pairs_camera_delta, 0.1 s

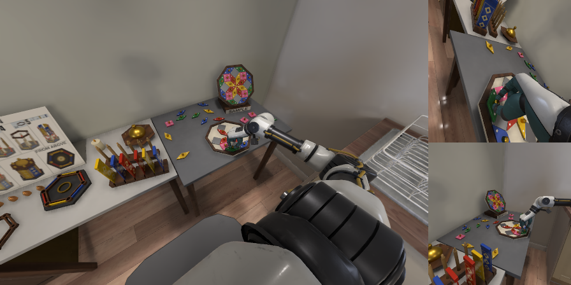R 99 19 770, -5 63 77, -95 -27 16, 2, tips 15 33 124, 16 56 125, 7 45 63, -10 43 56, -22 42 51. Base. Camera 1433, 2 -64 -76

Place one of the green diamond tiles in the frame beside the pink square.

position x=+0 y=+2 z=+3 grip=-2 thumb thumb_x=+1 thumb_y=+8 thumb_z=-2 index index_x=+1 index_y=-8 index_z=-3 middle middle_x=+0 middle_y=+0 middle_z=+0 ring ring_x=+0 ring_y=+0 ring_z=+0 little little_x=+0 little_y=+0 little_z=+0
